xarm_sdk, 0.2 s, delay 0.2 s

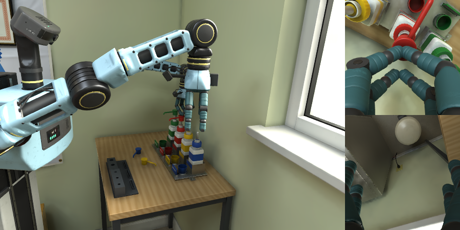R 572 -119 421, 0 0 -100, 0 100 0, 112, tips 19 -66 131, 19 66 131, -19 66 131, -19 -66 131. L 531 514 237, 1 -1 -100, -80 60 -1, 0, tips 18 5 129, 19 -5 129, -19 -11 131, -19 2 130. Base. Camera 553 -787 642, -6 95 -31, 100 7 4
right.set_servo_cartesian([572.4, -118.6, 420.8, 179.9, 0.0, 180.0])
right.set_gripper_position(850)
right.move_thumb(18.6, -65.9, 131.2)
right.move_index(18.6, 65.7, 131.2)
right.move_middle(-18.6, 65.7, 131.2)
right.move_ring(-18.6, -65.7, 131.2)
left.set_servo_cartesian([530.8, 513.7, 236.7, -179.4, -0.2, -126.5])
left.set_gripper_position(0)
left.move_thumb(18.3, 4.8, 128.7)
left.move_index(18.6, -5.2, 128.9)
left.move_middle(-18.6, -11.0, 130.6)
left.move_ring(-18.6, 2.4, 130.2)
base.move(0.0, 0.0, 0.0)

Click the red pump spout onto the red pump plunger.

right.set_servo_cartesian([573.4, -117.6, 419.4, 180.0, 0.0, 180.0])
left.set_servo_cartesian([532.0, 516.9, 239.7, -179.9, 0.0, -126.5])
left.move_thumb(18.3, 6.1, 131.2)
left.move_index(18.6, -6.9, 131.5)
left.move_middle(-18.6, -6.8, 131.4)
left.move_ring(-18.6, 6.6, 131.1)
base.move(-0.1, -0.1, 0.0)
